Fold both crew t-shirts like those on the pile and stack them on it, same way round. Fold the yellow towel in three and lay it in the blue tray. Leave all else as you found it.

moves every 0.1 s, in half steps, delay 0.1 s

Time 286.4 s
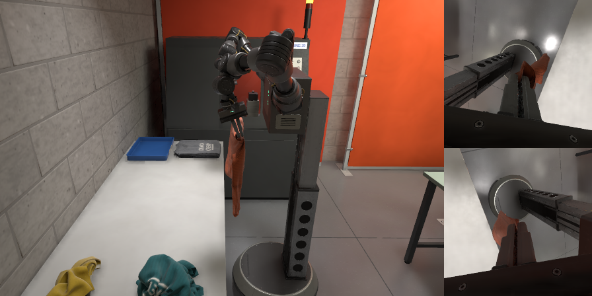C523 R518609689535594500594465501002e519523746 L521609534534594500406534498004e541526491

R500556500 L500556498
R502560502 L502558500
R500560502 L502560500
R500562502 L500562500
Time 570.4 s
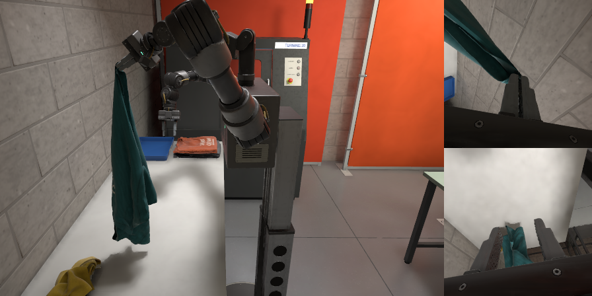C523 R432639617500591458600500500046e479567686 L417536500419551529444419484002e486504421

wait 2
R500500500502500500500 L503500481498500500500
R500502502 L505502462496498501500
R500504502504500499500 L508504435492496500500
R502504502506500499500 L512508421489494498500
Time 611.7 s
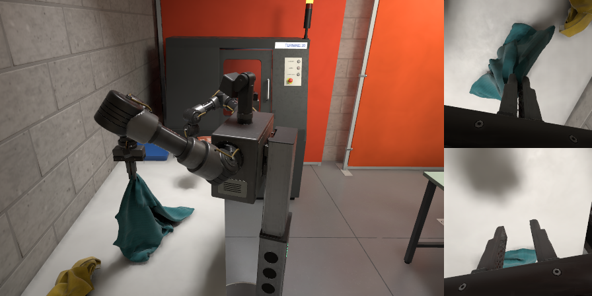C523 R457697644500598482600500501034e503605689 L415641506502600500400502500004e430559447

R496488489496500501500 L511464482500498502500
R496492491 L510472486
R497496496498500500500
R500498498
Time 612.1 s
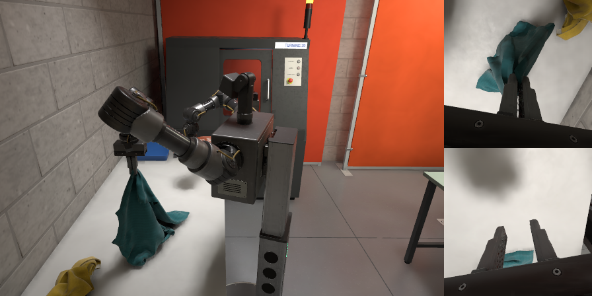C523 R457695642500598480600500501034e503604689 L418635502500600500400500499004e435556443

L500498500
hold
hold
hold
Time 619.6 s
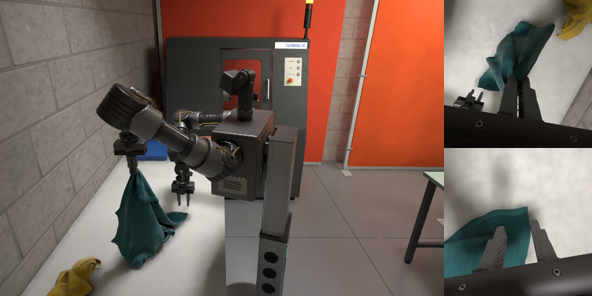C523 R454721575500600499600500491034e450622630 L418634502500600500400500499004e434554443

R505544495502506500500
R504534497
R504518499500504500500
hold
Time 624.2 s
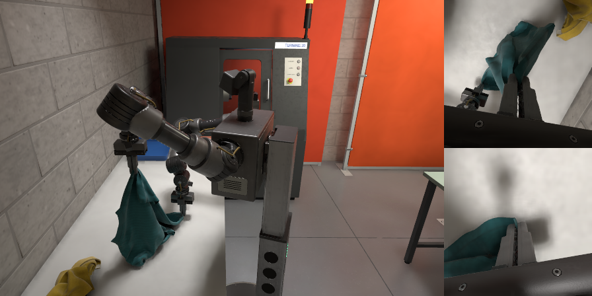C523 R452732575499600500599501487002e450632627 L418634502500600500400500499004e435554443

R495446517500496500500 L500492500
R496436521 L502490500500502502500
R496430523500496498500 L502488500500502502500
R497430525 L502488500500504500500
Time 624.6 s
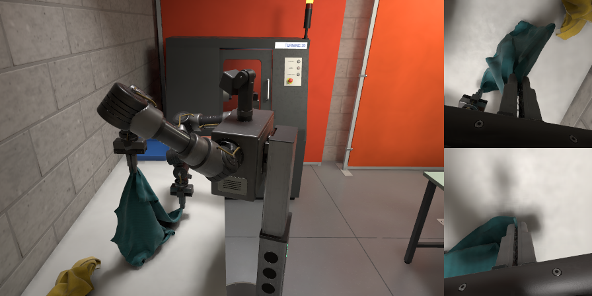C523 R451723578499600500599501489002e450626630 L418633502500600500400500500004e435553443

R497430525e505436526 L500488498500504500500
R499432529 L500488498500504500500
R500430531 L500486498
R500434533 L502486500500504500500e513492502
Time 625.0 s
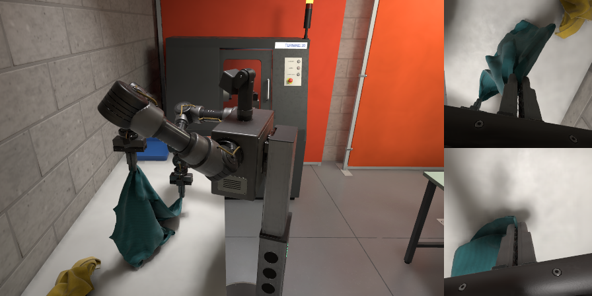C523 R451709583500600500599500490002e451614636 L417631502500600500400500503004e436552442

R500434535 L502484500e519486503
R501434538500502500500 L502486500500504500500e521482502
R501434540 L500484498e518480501
R500436541 L500484498500504500500
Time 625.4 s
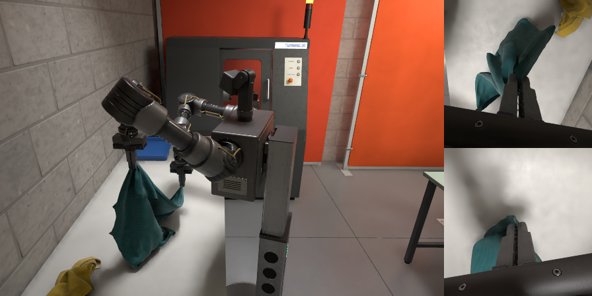C523 R451696590500600500599500489002e455603643 L418628501500600500400500505004e439550442

R500438543502502498500 L500484498
R500438543 L500484498500504500500
R502438544500504500500e541432535 L500484498500504500500
R502438544e546422530 L502482498
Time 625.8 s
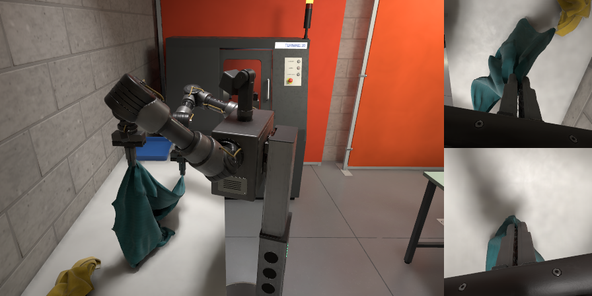C523 R451684598500600500599500488002e461593651 L417625501500600500400500507004e441547442

R503438546500502500500e548430530 L504482497500504500500
R502438544500502498500e549446534 L502482498
R502436544 L500482498500504500500
R500438543500502500500 L500482498
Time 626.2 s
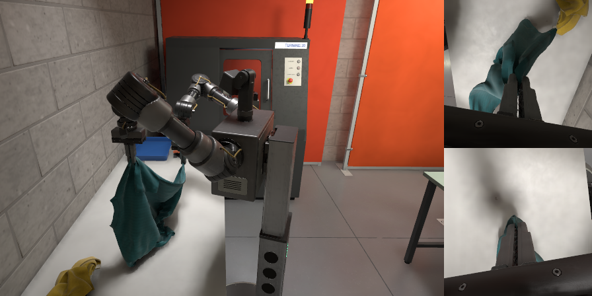C523 R451672606500600500599500486002e470580658 L418622500500600500400500510004e442546442

R500438543500502500500 L500482498500504500500
R502436542e553454523 L501482496500504502500
R501434540502504500500e553442510 L501482496
R503434538e554442508 L501482496500504500500
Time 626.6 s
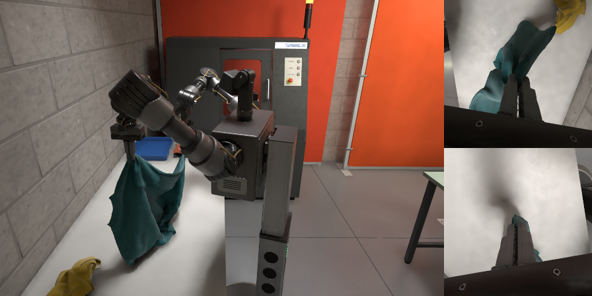C523 R451660614500600499599500485002e480572664 L417618500500600500401500512004e444545442

R503434536e551454511 L501482496
R503434536500502498500e549464511 L499482496500504500500
R503434536e550458505 L500480498500504500500
R503434536500504500500e552450496 L500480498500504500500
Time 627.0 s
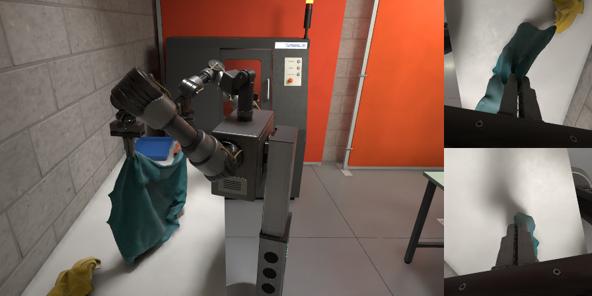C523 R452646622500600500599500483002e493561666 L417614499500600500401500515004e446543442

R504432534e550454495 L501480496500504500500
R504432532e548458493 L501482494498504500500
R504432532500502500500e548454487 L501480494500504500500
R504432534e548454483 L501480496500504500500e517486503
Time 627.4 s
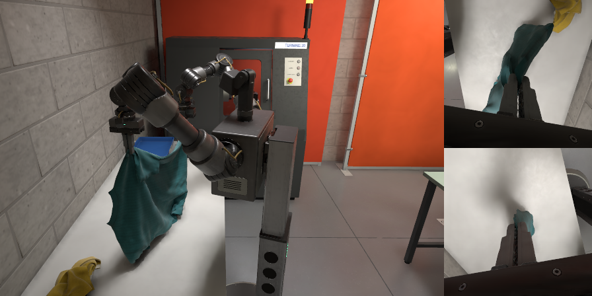C523 R452635628500600500598500482002e500554666 L418611498500600500401500517004e448542443

R504432534502504500500 L501480496500504500500e523484504
R506432531 L501480494498504500500e526480507
R506432531500504500500e535464479 L501478494500504500500e523482506
R506430531e537458471 L499478494500504500500e519484505
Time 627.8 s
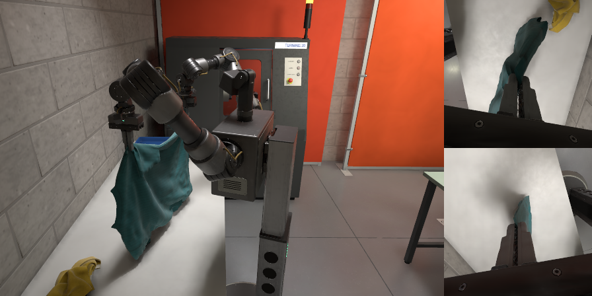C523 R453622634500600500598500480002e509547663 L418608497500600500402500520004e451539443

R506430531e534460465 L499480496500504500500e517488503
R505432528502502500500 L501480494500504500500
R505440526 L501482494
R504450522502502500500 L501484496500504500500
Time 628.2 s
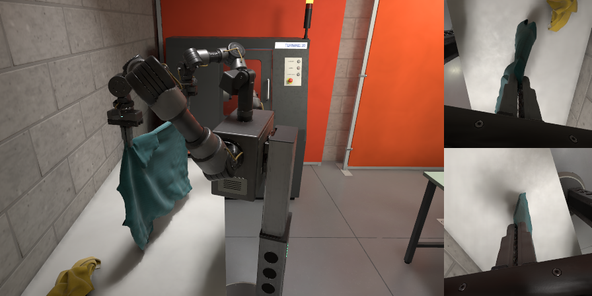C523 R454609640500600500598500478002e516540658 L418604497500600500403500522004e455536444

R503464516500502498500e511478473 L499490496
R502480510 L500494498
hold
hold
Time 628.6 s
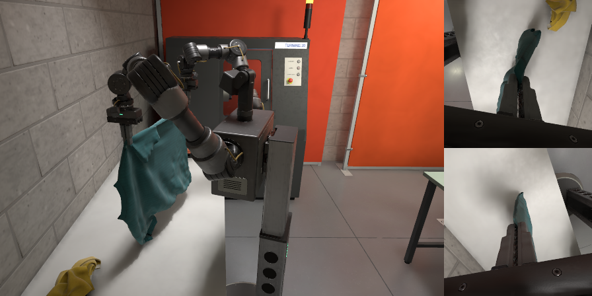C523 R455603642500600499597499477002e518536653 L418602496500600500403500524004e456535445

hold
L500498500
hold
hold
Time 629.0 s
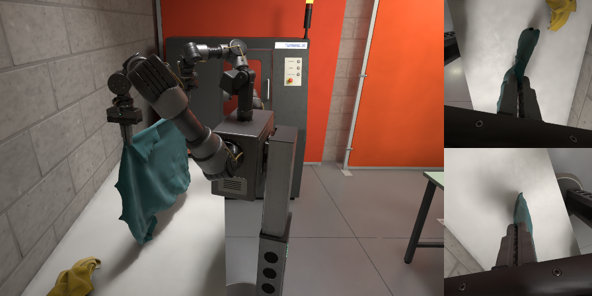C523 R455603642500600500597499477002e518536653 L418602496500600500403500524004e456535445

hold
hold
hold
hold
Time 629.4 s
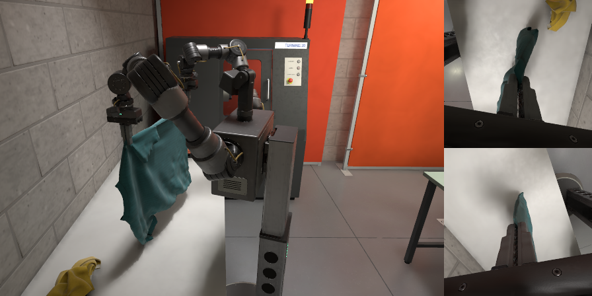C523 R455603642500600500597499477002e518536653 L418602496500600500403500524004e456535445

hold
hold
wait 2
R519494492500504498500 L506494497498502498500
R536488483499506494500 L511490494497506494500
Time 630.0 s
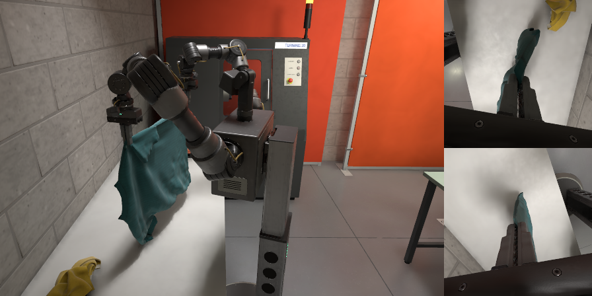C523 R455603642500600500597499477002e518536653 L418602496500600500403500524004e456535445

R547482477499508492500e530482484 L515486493497508493500
R549482477499510492500e532476474 L517486493499508492500
R549484477499510492500e534478475 L515486491499508492500
R545486477499508492500e528486485 L513488492499508492500e519484515
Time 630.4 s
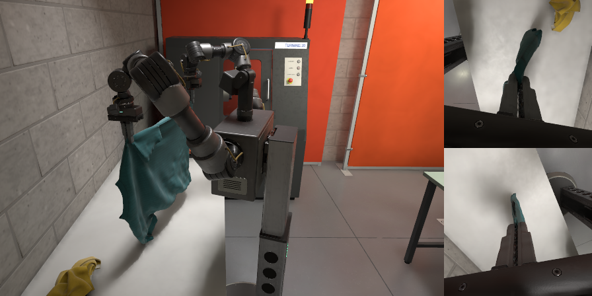C523 R462600639504600499596496473002e523533651 L420600495504600498404504528004e458534446

R530490484e515492491 L509490494
R513496493499502496500e503496495
Re498498498
hold
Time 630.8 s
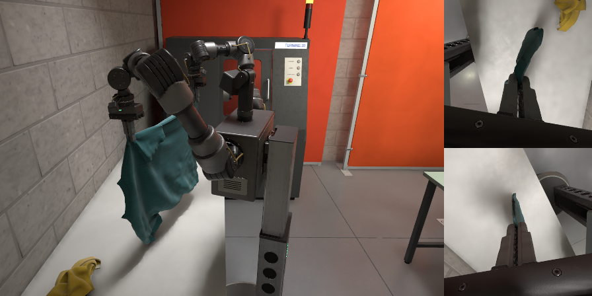C523 R468598636508600498595492469002e527531649 L422598494507600498405508531004e460532448

R500498500
hold
hold
L502500498
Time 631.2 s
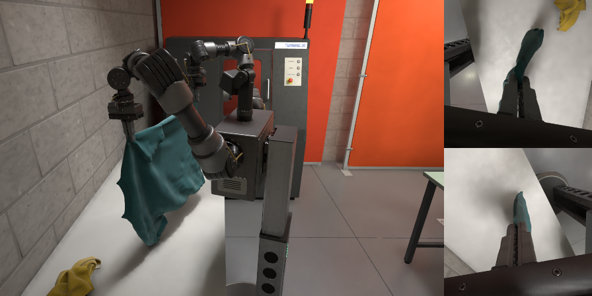C523 R468598636508600498595492469002e526531649 L422598494508600498405508531004e460532448

hold
hold
hold
R500500500
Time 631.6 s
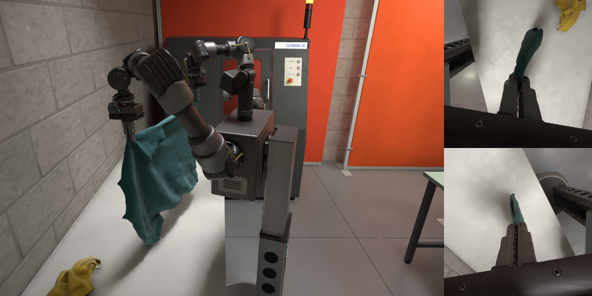C523 R468598636508600498595492469002e526531649 L422598494508600498405508531004e460532448

hold
B500500501
B499500506
B498500514
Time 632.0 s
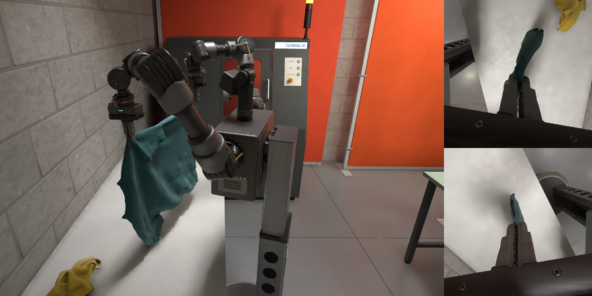C523 R468598636508600498595492469002e526531649 L422598494508600498405508531004e460532448

B496500523
L501500496 B494500531
R501498496 B493500539
R501498496 L503500495 B492500547
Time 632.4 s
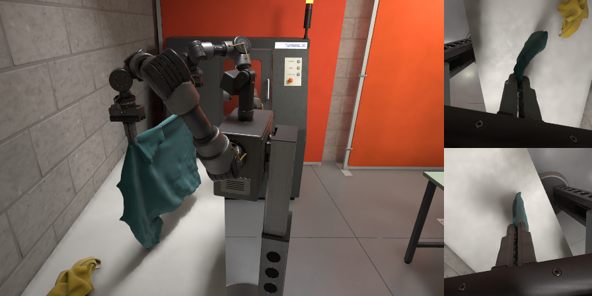C523 R463598631508600498596492475002e521531648 L426598487508600498404508525004e467532443

B491500554
B489499560
L502498498 B488499566
B487499571
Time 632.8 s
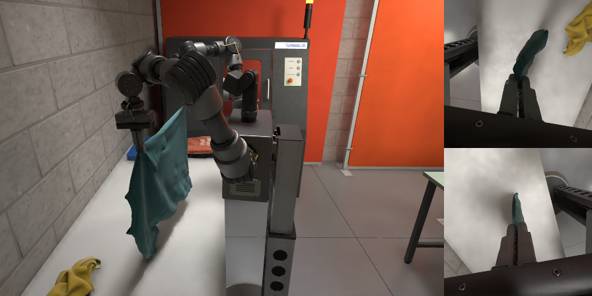C523 R452598616508600499599492492002e504531641 L440598467508600499401508508004e491532430

R502498500 B487499576
B486499579
R500500500 B485499582
B485499586
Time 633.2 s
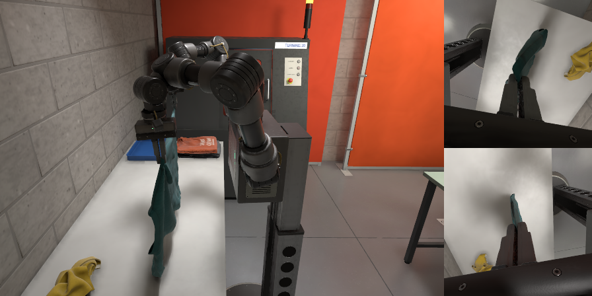C523 R443598597508600501599492511002e491531633 L460598449508600501401508489004e514532423

B485499587
B485499587
B484499586
B485499585
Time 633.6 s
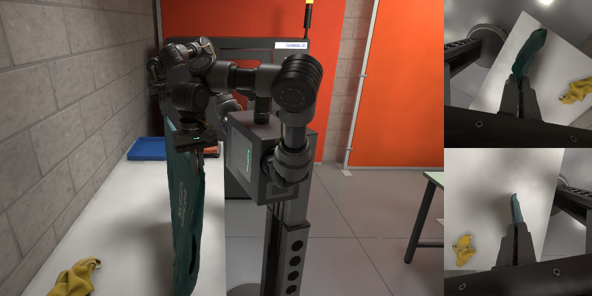C523 R436598570508600503593492535002e474531618 L490598431507600503407508465004e549532419

B485499583
L502498502500498498500 B486499581
L500500500 B486499578
B487499573
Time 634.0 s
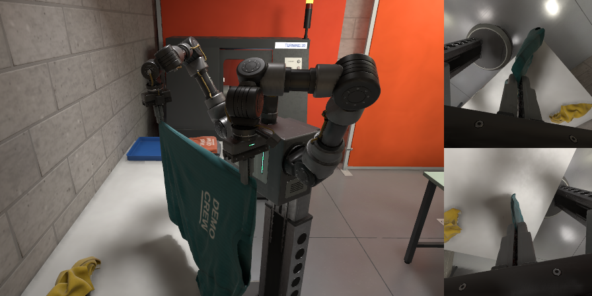C523 R437598544507600505582492556002e462531599 L522598422507600505418508443004e582532425

L500500500 B488499567
B489499561
L498498502 B490499555
B492499548
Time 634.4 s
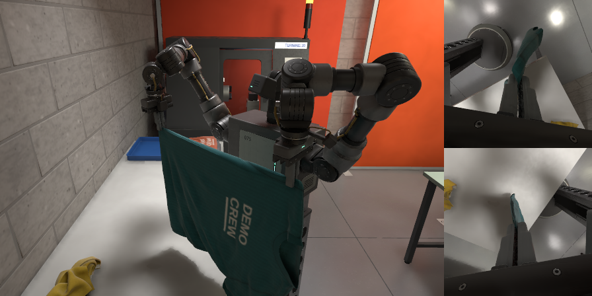C523 R442598523506600506569492572002e456531582 L550598420506600506431509428004e608532435

R498500502 B493499540
B494499532
R498500502 L498500500500502500500 B495500524
B497500515
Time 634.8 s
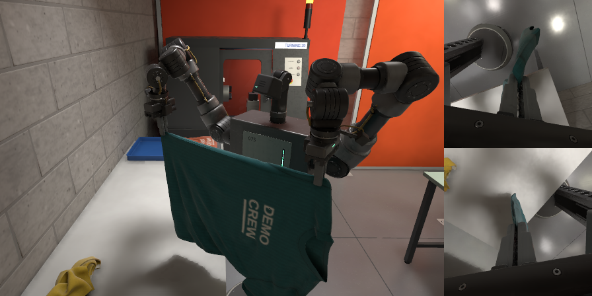C523 R447598511505600507560492580002e453531571 L567598422505600507441509420004e622532444

R497500505 L496500501 B499500507
R496500503 B495500502
B485500500
B472500500
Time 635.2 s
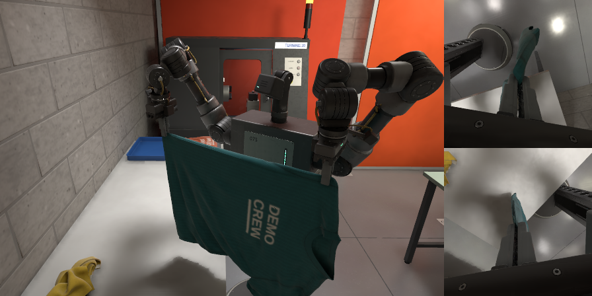C523 R449599509505600507558491581002e454531571 L571599423505600507442509419004e627532448

L510494510498500500500 B461500499
B451500499
B442500499
B436500500
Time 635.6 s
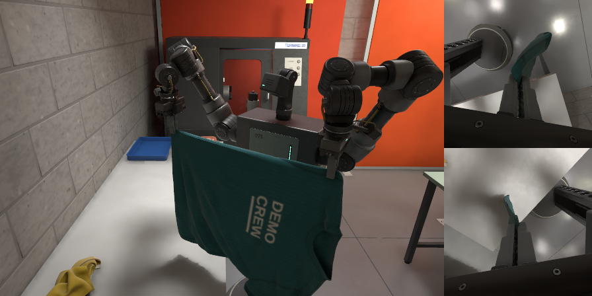C523 R457598521505600507558491581002e462531581 L580598435505600507442509419004e635532459

B434500500
B433500500
L500500500 B435500500
B441500501
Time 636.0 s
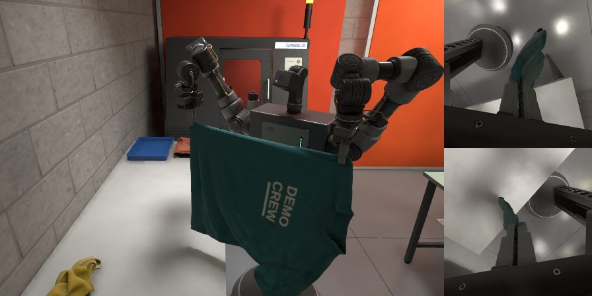C523 R475598546505600507558492581002e481531609 L597598460505600507442508419004e654532486

B449500501
L497502494 B458500500
B470500500
B483500500
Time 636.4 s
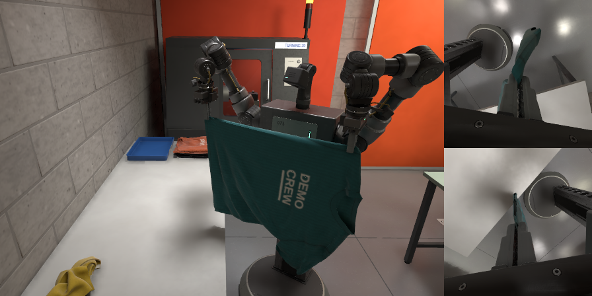C523 R487598562504600506558492581002e490531621 L609598477505600506443508419004e663532499

B494500499
B498500492
B496500482
B493500471
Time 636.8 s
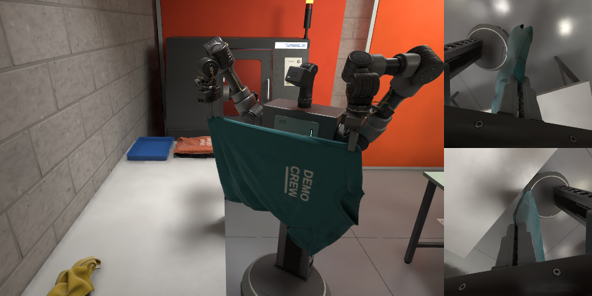C523 R488598566505600507558492581002e493531626 L610598479505600506442508419004e665532502

B490500461
R502496512 L502494510 B487500451
B485500442
R498500502 L498500500 B484501435
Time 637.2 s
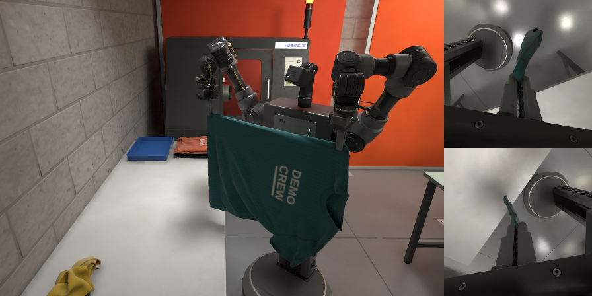C523 R488598581505600506566492574002e499531640 L600598482506600506434508425004e657532499

L498502498 B482501428
R500500502 B480501424
B479501419
B479502415
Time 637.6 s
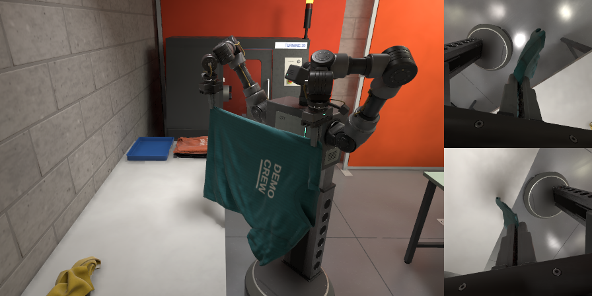C523 R490598610507600505579491560002e513531666 L580599491507600505420508440004e640532497

B478502414
R500500500500502500500 B478502414
B479502418
B479502420
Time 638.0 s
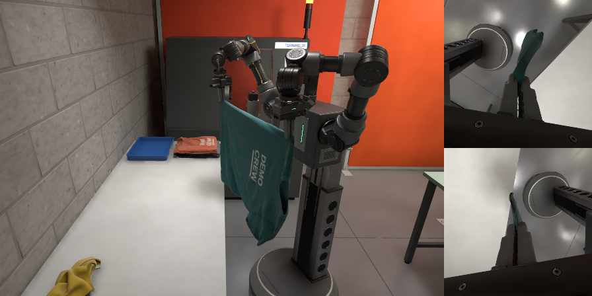C523 R503598645508600503592492539002e538531694 L561598508508600503408508461004e620532498

B480501425
B482501430
B484501437
B485501444
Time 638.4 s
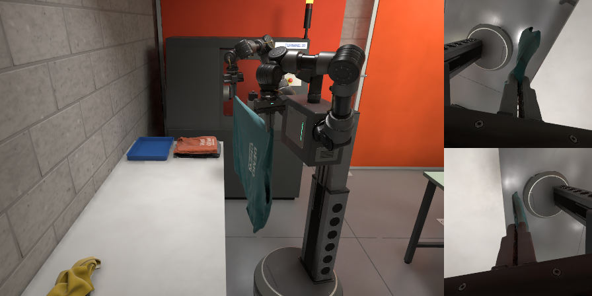C523 R523598675508600501599492515002e571531715 L546598528508600501402508484004e599532505

R497500496 B488501453
B491501463
B493500473
L499500496 B495500483
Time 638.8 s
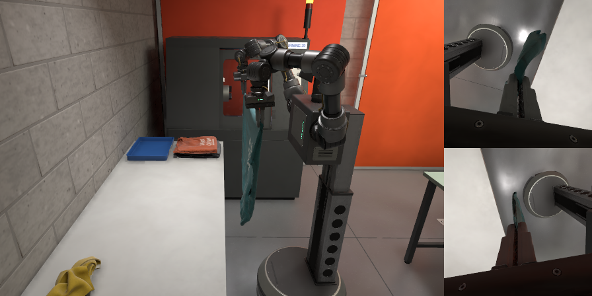C523 R535598688508600500600492503002e585531721 L540598539508600500400508496004e592532509

R497498496502498500500 L501500496
hold
L499500496
hold
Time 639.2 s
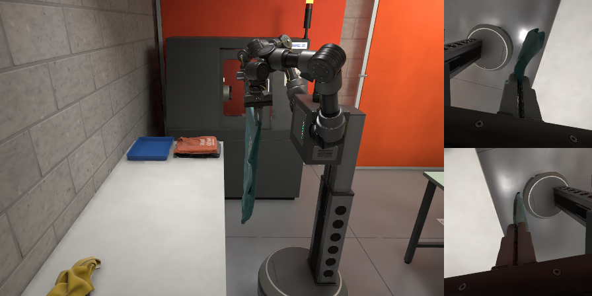C523 R538598691508600501600492501002e589531721 L539598541508600500400508499004e590532510

hold
hold
hold
hold
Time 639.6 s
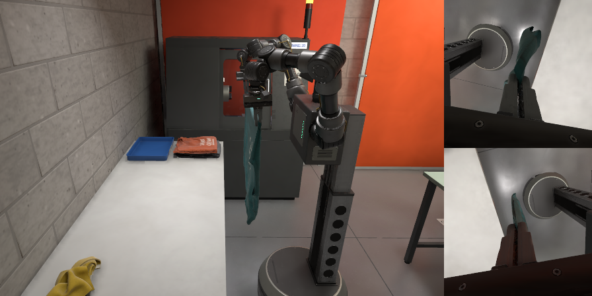C523 R538598690508600501600492501002e589531721 L539598541508600500400508499004e590532510

hold
hold
hold
hold
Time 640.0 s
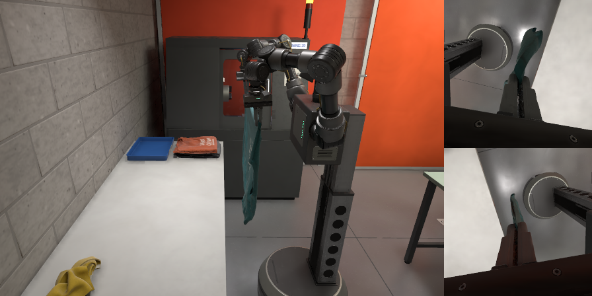C523 R538598690508600501600492501002e589531721 L539598541508600500400508499004e590532510

hold
hold
hold
hold
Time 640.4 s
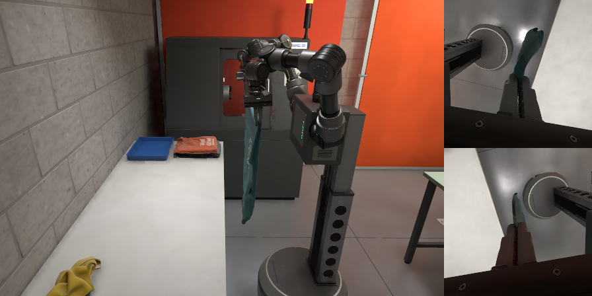C523 R538598690508600501600492501002e589531721 L539598541508600500400508499004e590532510

hold
hold
hold
hold
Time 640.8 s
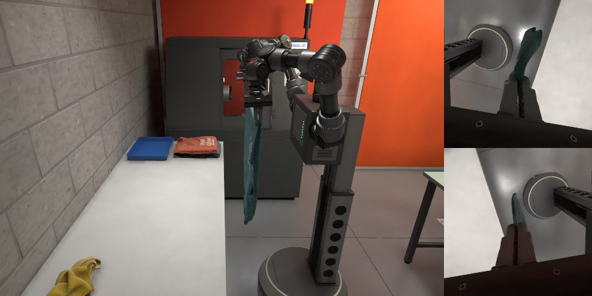C523 R538598690508600501600492501002e589531721 L539598541508600500400508499004e590532510

hold
hold
hold
hold
